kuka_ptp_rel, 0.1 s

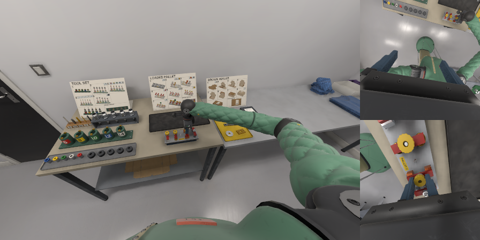R joints 54 44 -71 113 -116 93 159, 666 -153 92, 0 0 -100, 100 -9 0, 28. L joints 161 53 -105 112 -35 113 -116, 419 262 870, 0 0 -100, 0 -100 0, 110. Torso joints 829. Base. Head -10 45. Camera 141 -13 740, 69 -12 -71, -17 -98 0

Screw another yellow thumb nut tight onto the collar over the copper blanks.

R: PTP_REL {A1 0.98, A2 0.29, A3 -1.23, A4 0.04, A5 0.49, A6 -0.71, A7 -11.30}
R: GRIP(39.6)
